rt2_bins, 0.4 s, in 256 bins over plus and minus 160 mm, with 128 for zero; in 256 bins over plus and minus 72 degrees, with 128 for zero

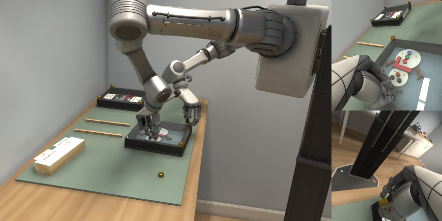R 407 -42 68, 0 1 -100, -92 39 0, 16, tips 16 34 134, 27 67 136, 6 66 135, -11 44 63. L 466 173 71, -21 -13 -97, -92 35 15, 5, tips 17 -40 135, 26 -61 136, 7 -61 135, -11 -43 71. Base. Camera -134 1256 635, 43 -83 -35, -88 -48 6

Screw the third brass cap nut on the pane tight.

0 128 129 127 128 128 156 199 128 127 128 127 128 128 128 130 128 128 127 132 128 129 128 128 128 128 216 128 128 128 128 128 128 128 128 128 128 128 128 128 128 128
